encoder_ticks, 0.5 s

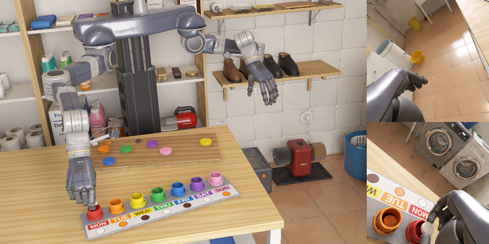R joints 43 88 -94 36 85 -49 12, 699 -467 42, 0 0 -100, 96 -29 -1, 9, tips 18 28 106, 18 61 108, 7 45 63, -10 42 56, -21 41 51. L joints 71 75 -71 116 61 -85 37, 463 278 113, 0 0 -100, -100 1 0, 96, tips 15 12 123, 21 -106 124, 4 -106 125, -13 -107 122, -28 -104 102. Torso joints 544. Base. Camera 1666 -649 691, -82 41 -40, 47 88 -7
2540,3048,975,2455,3015,1485,2187,9,18,28,106,18,61,108,7,45,63,-10,42,56,-21,41,51,2860,2896,1245,3373,2738,1083,2467,96,15,12,123,21,-106,124,4,-106,125,-13,-107,122,-28,-104,102,544,0,0,2048

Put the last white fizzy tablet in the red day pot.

2537,3042,979,2448,3015,1494,2175,0,16,30,104,19,53,104,7,45,62,-10,43,56,-21,41,51,2860,2896,1245,3372,2738,1083,2466,96,15,12,123,21,-106,124,4,-106,125,-13,-107,122,-28,-104,102,543,0,0,2048
